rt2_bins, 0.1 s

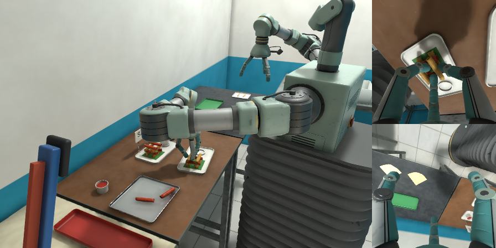R 398 -338 272, 0 0 -100, 0 100 0, 142, tips 0 -82 147, 71 41 147, -71 41 147. L 415 177 45, -9 -4 -100, 92 37 -10, 19, tips 0 19 146, 15 -9 146, -14 -9 145. Base. Camera -164 933 628, 57 -71 -42, -78 -63 1

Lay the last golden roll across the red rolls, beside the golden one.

0 128 128 128 128 128 128 0 128 128 128 128 128 128 128 128 128 128 128 128 128 128 128 204 128 128 128 128 128 128 128 128 128 128 128 128
